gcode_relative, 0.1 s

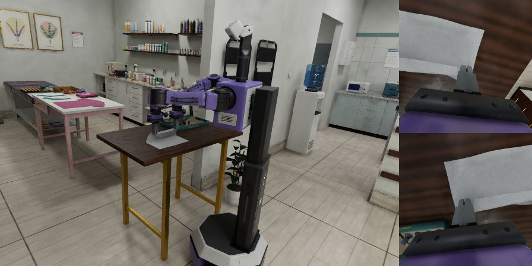R 481 -13 83, 0 0 -100, 25 97 0, 2. L 527 164 82, 0 0 -100, 25 97 0, 2. Base. Camera -396 1362 579, 43 -85 -31, -88 -47 7

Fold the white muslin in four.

T1 G91 G1 X-4.8 Y1.0 Z-5.3 A0.0 B0.0 C0.0 S0.0
T2 G91 G1 X-4.3 Y1.8 Z-5.4 A0.0 B0.0 C0.0 S0.0
